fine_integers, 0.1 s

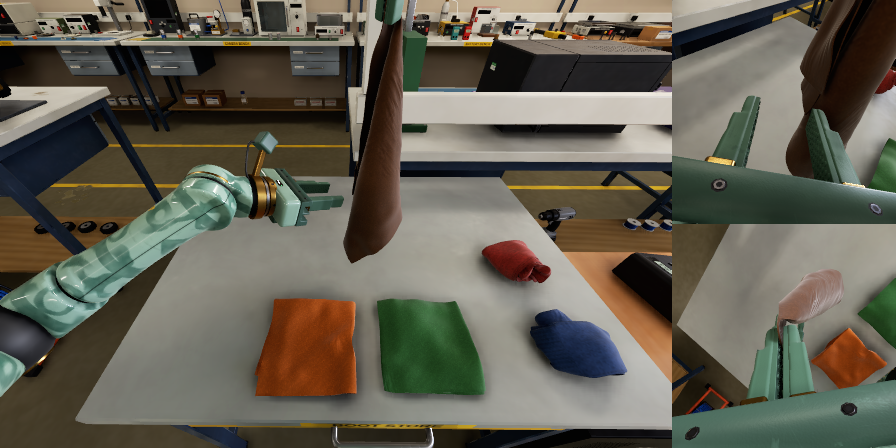R 566 -59 1250, 34 -1 -94, -61 -76 -21, 2. L 589 12 979, 50 -80 -34, -85 -53 -2, 40. Base. Head 0 43. Camera 197 0 1268, 73 0 -68, 0 -100 0
56557,-5876,125039,-28049,10325,-4954,195,58854,1213,97857,19139,-10816,13616,3980,0,0,0,-4,7519

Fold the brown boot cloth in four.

56559,-5873,125042,-28042,10336,-4952,0,59967,436,97162,19013,-10594,13816,3980,1,6,-1,-4,7526
